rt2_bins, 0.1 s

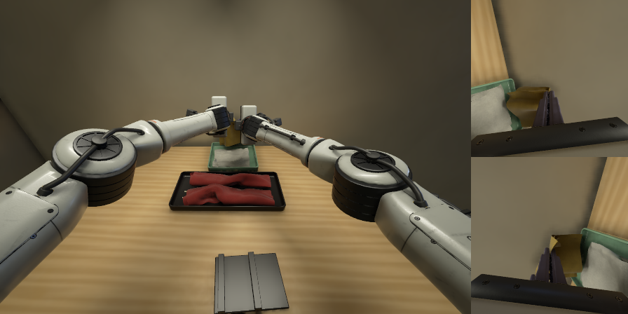R 863 -22 147, 93 15 -34, -34 0 -94, 3. L 861 57 176, 94 3 -34, 34 0 94, 2. Base. Head 0 34. Camera 158 0 456, 82 0 -57, 0 -100 0

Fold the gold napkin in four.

0 127 128 124 128 130 128 244 127 128 124 128 130 129 254 128 128 128 128 128
